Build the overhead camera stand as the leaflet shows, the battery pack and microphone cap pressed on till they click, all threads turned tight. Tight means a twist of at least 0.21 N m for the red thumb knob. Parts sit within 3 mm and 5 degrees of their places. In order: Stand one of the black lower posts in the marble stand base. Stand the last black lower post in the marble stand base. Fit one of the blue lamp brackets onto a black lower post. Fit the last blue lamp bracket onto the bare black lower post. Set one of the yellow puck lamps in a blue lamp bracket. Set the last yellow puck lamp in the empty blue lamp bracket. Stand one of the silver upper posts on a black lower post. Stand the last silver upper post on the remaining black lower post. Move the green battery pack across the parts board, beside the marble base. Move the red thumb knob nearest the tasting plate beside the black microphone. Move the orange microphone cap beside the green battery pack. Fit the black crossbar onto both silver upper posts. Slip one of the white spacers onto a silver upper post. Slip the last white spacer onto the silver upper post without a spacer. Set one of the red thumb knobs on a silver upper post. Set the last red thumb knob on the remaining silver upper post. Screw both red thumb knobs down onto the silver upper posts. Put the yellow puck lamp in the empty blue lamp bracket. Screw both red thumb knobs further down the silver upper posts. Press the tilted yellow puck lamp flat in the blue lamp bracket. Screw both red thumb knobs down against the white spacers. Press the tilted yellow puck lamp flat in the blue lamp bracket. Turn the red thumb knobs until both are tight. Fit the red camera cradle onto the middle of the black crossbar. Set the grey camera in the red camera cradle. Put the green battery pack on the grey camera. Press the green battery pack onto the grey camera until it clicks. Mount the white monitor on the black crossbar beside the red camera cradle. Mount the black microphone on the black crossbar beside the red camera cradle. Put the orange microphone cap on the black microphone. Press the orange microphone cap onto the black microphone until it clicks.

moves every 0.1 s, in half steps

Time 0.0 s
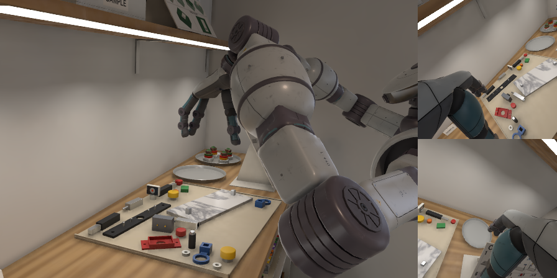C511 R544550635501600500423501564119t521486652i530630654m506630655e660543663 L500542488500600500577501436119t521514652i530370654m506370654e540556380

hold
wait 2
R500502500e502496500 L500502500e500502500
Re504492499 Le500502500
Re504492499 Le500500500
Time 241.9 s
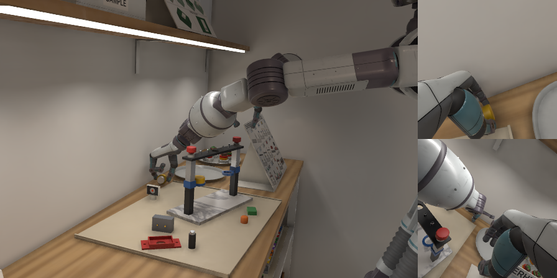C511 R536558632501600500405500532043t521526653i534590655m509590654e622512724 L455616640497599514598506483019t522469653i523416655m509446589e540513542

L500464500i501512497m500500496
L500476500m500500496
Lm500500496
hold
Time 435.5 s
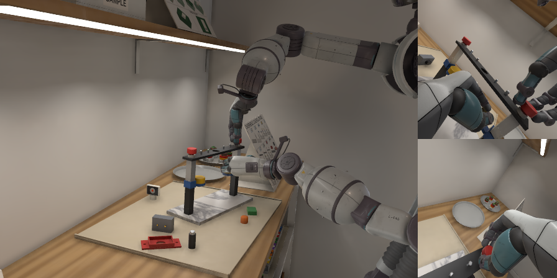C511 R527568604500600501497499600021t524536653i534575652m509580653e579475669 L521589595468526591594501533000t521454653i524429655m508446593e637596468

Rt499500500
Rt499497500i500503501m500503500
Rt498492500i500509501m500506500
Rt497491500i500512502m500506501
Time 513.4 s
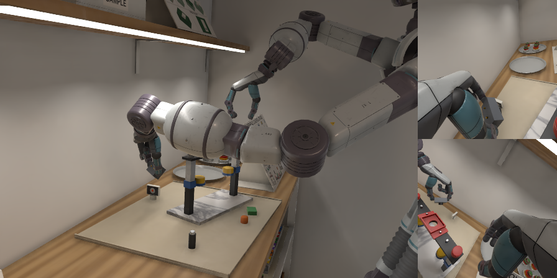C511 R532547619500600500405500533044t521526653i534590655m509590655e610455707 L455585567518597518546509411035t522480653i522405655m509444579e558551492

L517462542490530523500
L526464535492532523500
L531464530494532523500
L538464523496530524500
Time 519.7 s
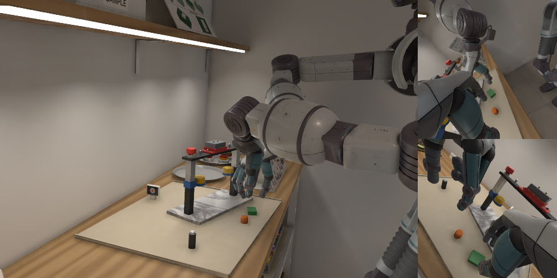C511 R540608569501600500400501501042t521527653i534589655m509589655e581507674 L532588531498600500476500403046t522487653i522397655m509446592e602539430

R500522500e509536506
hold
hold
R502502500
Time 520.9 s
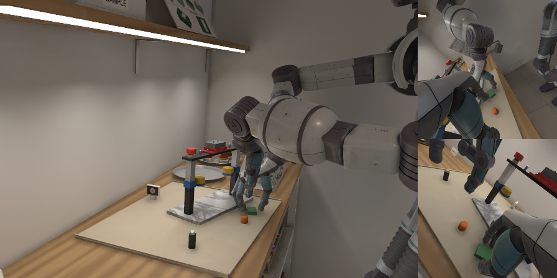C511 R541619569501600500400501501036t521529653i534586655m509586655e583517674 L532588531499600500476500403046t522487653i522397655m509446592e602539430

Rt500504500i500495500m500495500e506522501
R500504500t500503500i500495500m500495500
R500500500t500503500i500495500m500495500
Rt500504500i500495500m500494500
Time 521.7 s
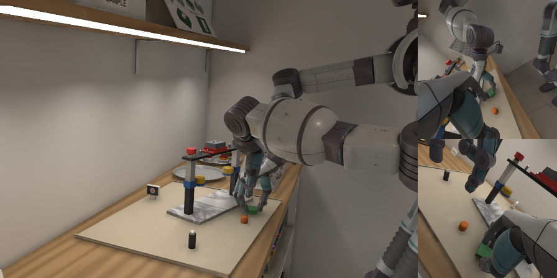C511 R541618569501600500400501501026t522533653i534580654m509580654e584520675 L532588531499600500476500403046t522487653i522397655m509446592e602539430

R500466502
R500462500i500495499m500495498
R500478500
hold
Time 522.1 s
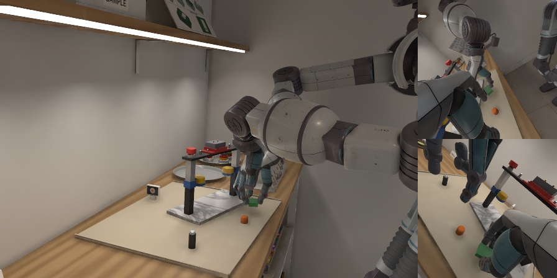C511 R541613569500600500400500501026t522533653i534580654m509579654e584518677 L532588531498600500476500403046t522487653i522397655m509446592e602539430

Rt500509498i499496499
hold
R500496500
R500482498
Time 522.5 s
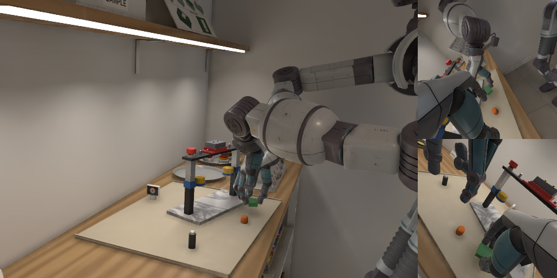C511 R540612569500600500400500501026t521533653i533580654m509579654e584518677 L532588531499600500476500403046t522487653i522397655m509446592e602539430

R500464498e496476501
R502440500500502500500e493460505
R502420500502504500500e495450507
R505402497500506500500e493444505
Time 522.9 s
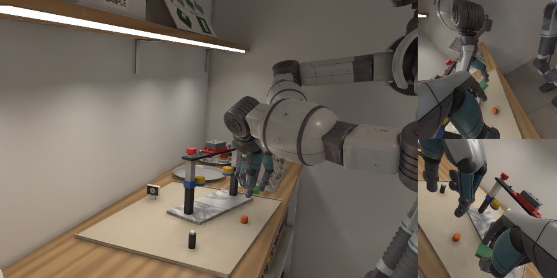C511 R541598569500600500400500503026t521533653i533580654m509579654e583511678 L532588531499600500476500403046t522487653i522397655m509446592e602539430

R505390497500512500500e494438501
R509390496500520498500e491442492
R503388496500528498500e489444484
R477400506500534498500e487450479
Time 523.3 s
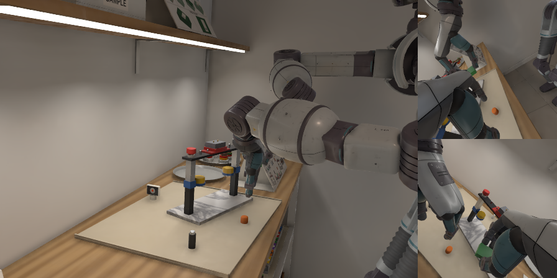C511 R542575568500600499402500519026t521533653i533580654m509579654e582499677 L532588531499600500476500403046t522487653i522397655m509446592e602538430

R447412515500536500500e489458480
R421424522500536500500e491464480
R410434528500534500500e491468480
R407448532500532500500e492476478
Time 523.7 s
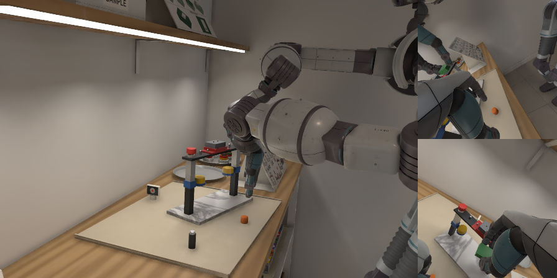C511 R525560573500600499410501543026t521533653i533580654m509579654e580491674 L532589531499600500476500403046t522487653i522397655m509446592e602539430

R409456530502530500500e490482476
R416472527502528502500e489488474
R426494525500526502500e491500474
R450514515500516502500
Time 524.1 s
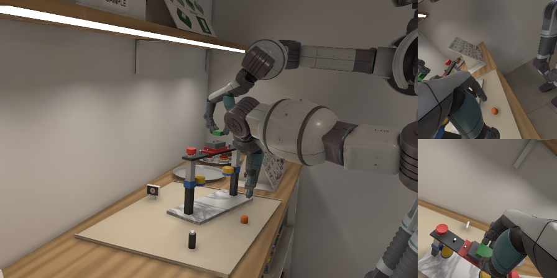C511 R508555579500600499420501560026t521533653i533580654m509579654e578489669 L532588531498600500476500403046t522487653i522397655m509446592e602539430

R476524508502506502500
R497526504502502500500
hold
R500496498500500502500
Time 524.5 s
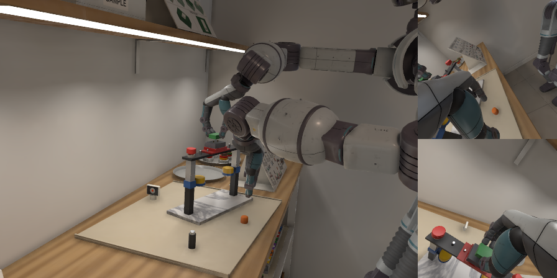C511 R507558579500600499421500562026t521533653i533580654m509579654e578491667 L532588531498600500476500403046t522487653i522397655m509446592e602539430

hold
R500502500
R500502500
R500504500
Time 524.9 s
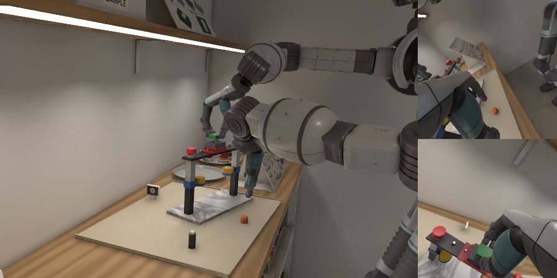C511 R507559579500600499421500561026t521533653i533580654m509579654e578491667 L532588531499600500476500403046t522487653i522397655m509446592e602539430

R500510500
R500514500
R500514500
R500510500
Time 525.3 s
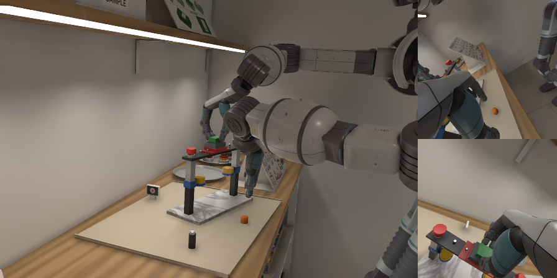C511 R507561579500600499421500561026t521533653i533580654m509579654e578493667 L532588531499600500476500403046t522487653i522397655m509446592e602539430

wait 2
Rt501509498i500496499m499496499
hold
Rt501507498i500497499m499497499
R500502500t500502500i500499500m500499500
Rt500499500i499500500m501500500
Ri500501500m501501500
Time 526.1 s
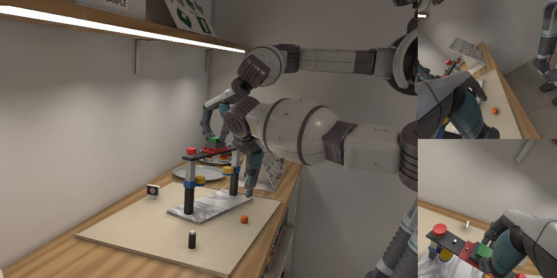C511 R507562579500600499421500561028t521532653i533580655m509580655e578493667 L532588531498600500476500403046t522487653i522397655m509446592e602539430

R500504500t500499500i500501500
Rt500499500i500502500m500501500
R500500500t500497500i500503500m500503500
R500490500t500495500i500506500m500508500
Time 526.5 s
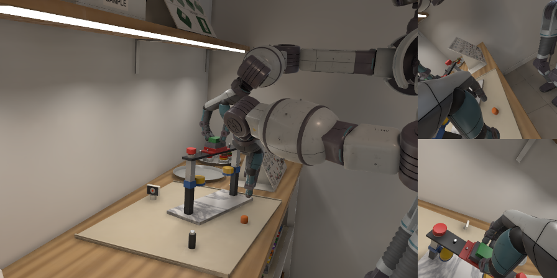C511 R507562579500600499421500561033t521530653i534583655m510583655e578493667 L532588531499600500476500403046t522487653i522397655m509446592e602539430

R500482500t500502500i500498500m499498500
R502478498t500506500i500495500
R507482497502500498500t500506500i500495500m500495500
R505490497t500505500i500495500m500495500e497486495
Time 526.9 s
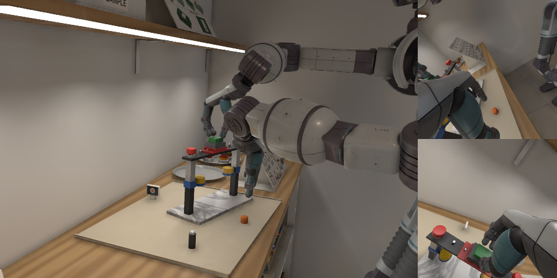C511 R508558579500600500421500561026t521534653i534580655m509580655e578491667 L532588531498600500476500403046t522487653i522397655m509446592e602539430

Rt500504500i500495500m500495500
Ri500495500m500495500
Rt500504500i500495500m500495500
Rt500504500i500495500m500495500
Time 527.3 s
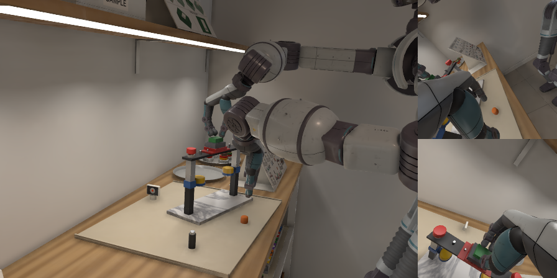C511 R508558579500600500421500561015t521539653i534574655m509574655e577490667 L532588531498600500476500403046t522487653i522397655m509446592e602539430

Rt500504500i500495500m500495500
Rt500504500
Rt500504500
Rt500504500
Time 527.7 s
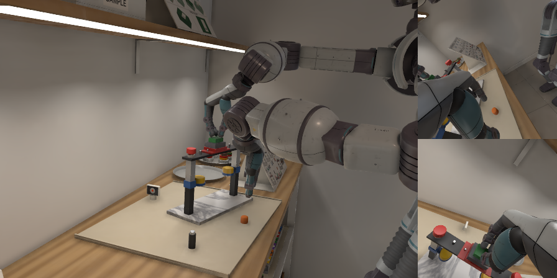C511 R508558579500600500421500561006t522544653i534570655m509570655e577490667 L532588531498600500476500403046t522487653i522397655m509446592e602539430

Rt500507498i499496499m500496498
Rt502523491i498488495m499489494
Rt500499500i500501500m500501500
Rt499494502
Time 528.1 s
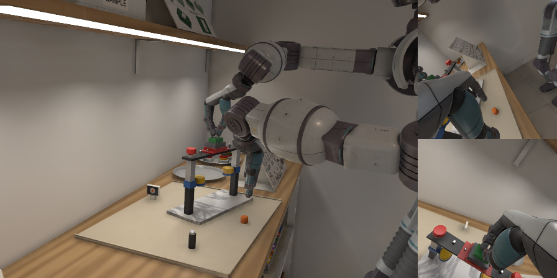C511 R508558579500600500421500561000t522551651i533567654m509566653e577490667 L532588531498600500476500403046t522487653i522397655m509446592e602539430

hold
hold
R500504500
R500508500
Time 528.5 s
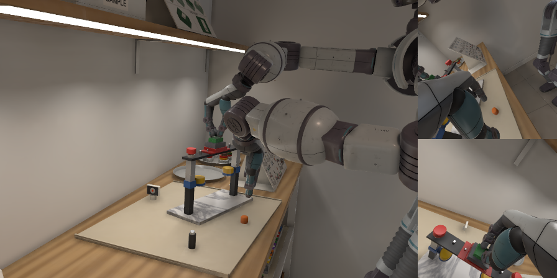C511 R508558579500600500421500561003t521546653i533569654m509570654e577490667 L532588531498600500476500403046t522487653i522397655m509446592e602539430

R500516500
R500524500
R502534498t500500501
R502544498m500501501
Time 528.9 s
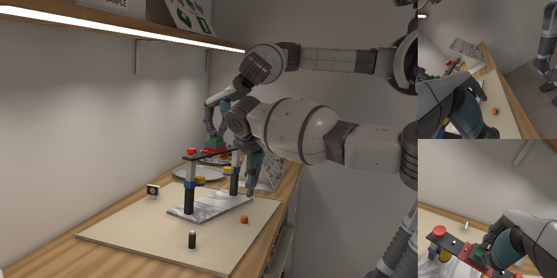C511 R507559579498600500421499562002t521545653i533567653m509568653e577491667 L533588531498600500476500403046t522487653i522397655m509446592e602539430

R502554498
R502562498t501502500i501504502m500503502
R502564498i501505503
R502560500i502506503m501504503
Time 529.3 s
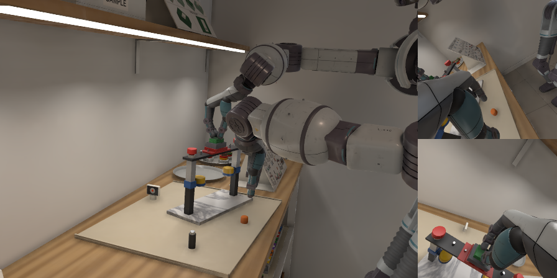C511 R508559579497600500421498562002t520544654i533566653m508567653e577492666 L533589531498600500476500403046t522487653i522397655m509446592e603539430

R490508500500500498500t502503499m501505503 L490504500
Ri502507503
Rt501502499i502507503m501505503
hold
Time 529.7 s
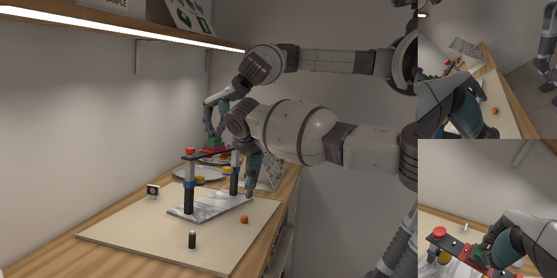C511 R506559579497600500422497562002t522547653i534569655m509569654e577493667 L532589531499600500476500403046t522487653i522397655m509446592e602539430

hold
R498510498i501506501
R496508499t499499501m500503502
R498506500
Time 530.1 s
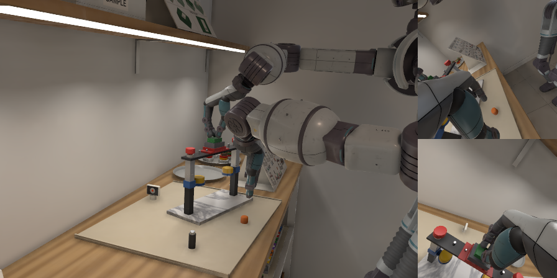C511 R507559579498600501421498562004t522547653i534573656m509570655e577492667 L532589531498600500476500403046t522487653i522397655m509446592e603539430

Rm500503501
R500502500i500501500
Ri500499499
R503500494i499497499m500501501e501492496
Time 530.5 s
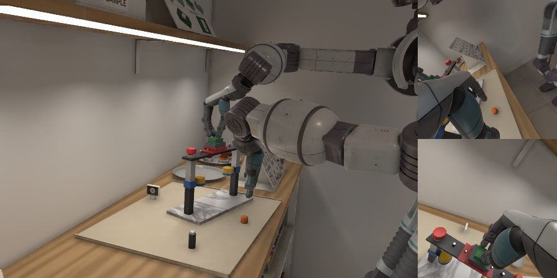C511 R507558579498600500421498562006t521546654i534573655m509573656e577492667 L532589531498600500476500403046t522487653i522397655m509446592e602539430

R504494491i499496499m500499500
R504488491m500498499
R501488496m500498499
R500492500m500498499
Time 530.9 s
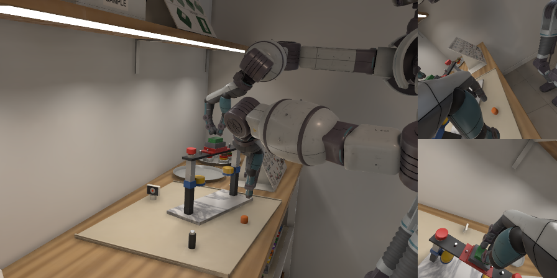C511 R507556577498600500421498562004t521546654i534570655m509571655e577490666 L532589531498600500476500403046t522487653i522397655m509446592e603539430

R500498502 L500502500
hold
hold
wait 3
R502504498
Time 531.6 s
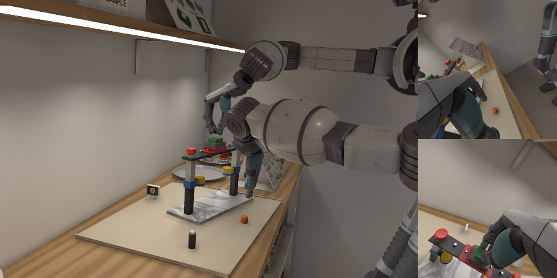C511 R507556577498600500421498562003t521546654i534570655m509570655e577490666 L532589531498600500476500403046t522487653i522397655m509446592e603539430

hold
hold
hold
R498484502t500499500i500501500m500501500
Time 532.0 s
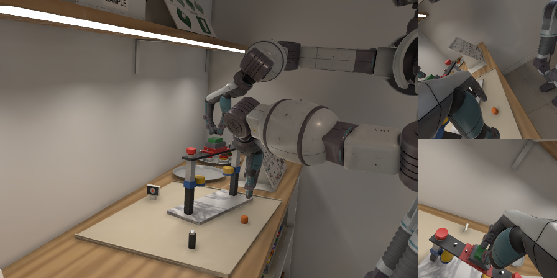C511 R507556577498600500421498562003t521546654i534570655m509570655e577490666 L532589531498600500476500403046t522487653i522397655m509446592e603539430

R497470504500496500500t500495500i500505500m500505500
R489468514502486500500t500492500i500508500m500508500
R481482525502476498500t500490500i500510500m500510500
R475502536504468499500e518488544
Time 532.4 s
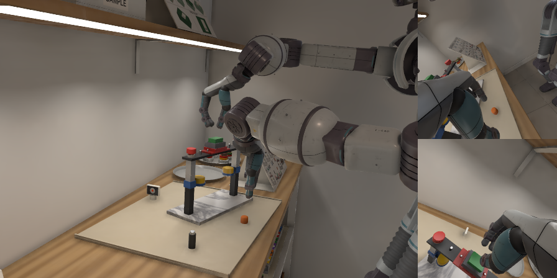C511 R505550581498600502414498552021t521537654i534579655m509579655e578487669 L532589531498600500476500403046t522487653i522397655m509446592e603539430

R470518541504462499500
R470532543504460499500
R470540543504460499500
R470544541504462499500
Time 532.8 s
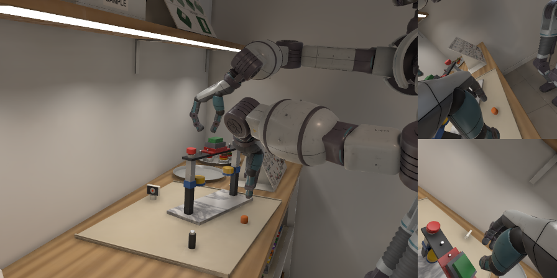C511 R498557590499600505403497525026t521535654i534581655m509581655e583488679 L532589531498600500476500403046t522487653i522397655m509446592e603539430

R469544539504462499500e520516538
R470548533504460501500e517516531
R466546530506460501500
R465548522506460501500
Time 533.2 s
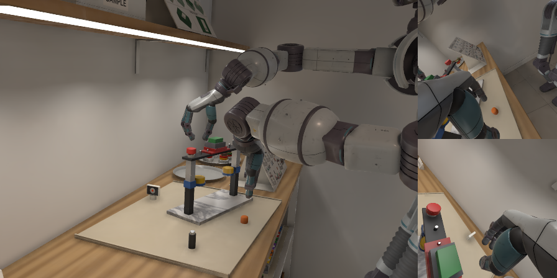C511 R491566596497600510400498496026t521535654i534581655m509581655e586492686 L532589531498600500476500403046t522487653i522397655m509446592e603539430

R462546518504462501500
R461548511504462503500
R462548509504462503500
R461548503504460503500e496520491
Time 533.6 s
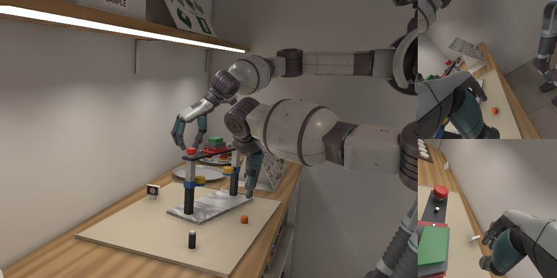C511 R483576599494599512405498469026t521535654i534581655m509581655e587497686 L532589531498600500476500403046t522487653i522397655m509446592e603539430

R459546501504460503500
R458546496504460503500
R458548494504462503500
R457548490503462505500
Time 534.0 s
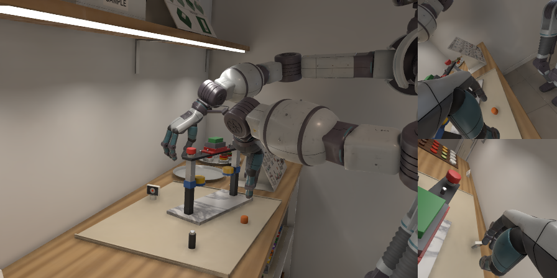C511 R474585598489599512418498443026t521535654i534581655m509581655e584502682 L532589531498600500476500403046t522487653i522397655m509446592e603539430

R457546490505462505500
R455546488505462505500
R456546486505462505500
R454546484505460505500
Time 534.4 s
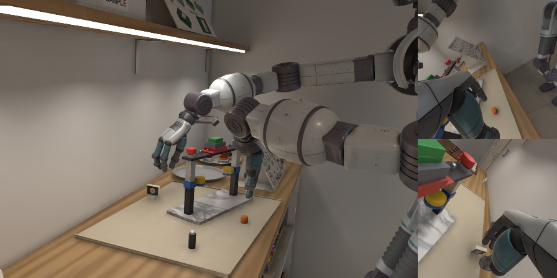C511 R465595595483598511437498422026t521535654i534581655m509581655e581512672 L532589531498600500476500403046t522487653i522397655m509446592e603539430

R454544484505462505500
R458542484505464505500
R464538483505468505500
R472528487503476505500
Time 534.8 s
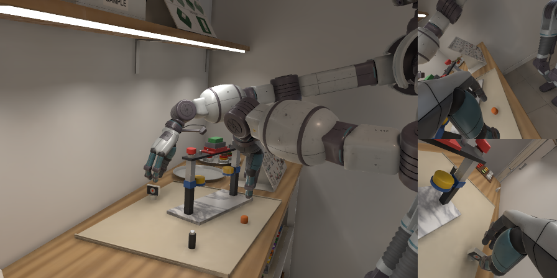C511 R456603591478597508459499409026t521535654i534581655m509581655e578524654 L532589531499600500476500403046t522487653i522397655m509446592e603539430

R481520491504484503500
hold
hold
R499500504
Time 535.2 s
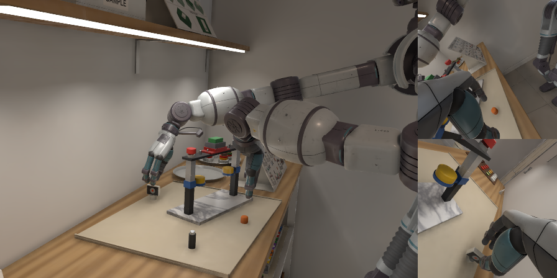C511 R454605590477597508463499407026t521535654i534581655m509581655e577526645 L532589531498600500476500403046t522487653i522397655m509446592e603539430

hold
R500502500
R500510500500498500500
R500522502500496500500
